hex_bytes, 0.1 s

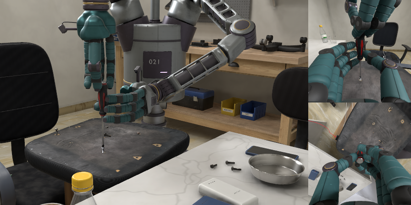R -184 240 1226, 1 100 0, -1 0 100, 20, tips 0 -23 231, 37 5 232, 0 25 234, -37 14 235. L -161 333 1238, -60 1 -80, -80 0 60, 18, tips 0 26 232, 37 -26 234, 0 -20 235, -37 -14 234. Camera 461, 0 25 97, 100 -1 0

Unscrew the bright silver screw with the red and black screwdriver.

7FF7FA8017FE80281CF948007CE81480080080080081480080082880D800801801800800800FC6800800800800800800800800800800800800
